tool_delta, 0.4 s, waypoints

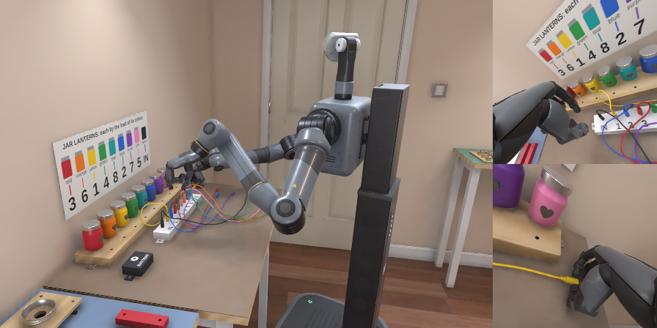R -233 616 1518, -1 100 1, -78 -1 62, 6, tips 18 31 107, 25 62 109, 6 44 74, -13 40 67. L -223 431 1064, -11 99 -3, 97 11 23, 9, tips 24 -26 124, 25 -67 125, 6 -35 75, -12 -33 68. Base. Camera 617, 0 31 95, 100 -1 0

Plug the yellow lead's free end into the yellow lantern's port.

R500500502500500500499t500500500i500500500m500500500r500500500 L500500500500500500499t500500500i500501500m500500500r500500500 B500500500
